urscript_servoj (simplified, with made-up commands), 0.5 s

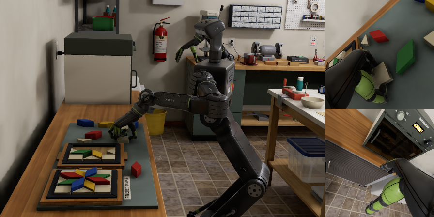R joints 145 91 -83 132 -65 104 -147, 248 -320 261, -1 0 -100, 97 26 -1, 96, tips 15 -12 123, 21 106 124, 4 106 125, -13 107 122, -28 104 102. L joints 99 120 -99 124 64 -60 37, 295 534 18, 0 1 -100, -90 -45 0, 31, tips 16 -15 108, 16 -79 109, 6 -43 74, -10 -40 66, -22 -39 60. Torso joints 419. Base. Camera -382 2106 615, 29 -92 -25, -95 -31 4
right: servoj([2.5387, 1.5916, -1.4426, 2.2953, -1.1299, 1.8150, -2.5574])
right: rq_move(0)
right: set_thumb([0.015, -0.012, 0.123])
right: set_index([0.021, 0.106, 0.124])
right: set_middle([0.004, 0.106, 0.125])
right: set_ring([-0.013, 0.107, 0.122])
right: set_little([-0.028, 0.104, 0.102])
left: servoj([1.7213, 2.0869, -1.7354, 2.1669, 1.1150, -1.0473, 0.6447])
left: rq_move(172)
left: set_thumb([0.016, -0.015, 0.108])
left: set_index([0.016, -0.079, 0.109])
left: set_middle([0.006, -0.043, 0.074])
left: set_ring([-0.010, -0.040, 0.066])
left: set_little([-0.022, -0.039, 0.060])
set_torso([0.419])
set_base([0.000, 0.000, 0.0000])

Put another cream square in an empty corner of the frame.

left: servoj([1.7204, 2.0863, -1.7405, 2.1684, 1.1092, -1.0434, 0.6500])
left: rq_move(180)
left: set_thumb([0.016, -0.018, 0.108])
left: set_index([0.016, -0.078, 0.108])
left: set_ring([-0.010, -0.040, 0.065])
set_base([0.000, 0.000, -0.0001])
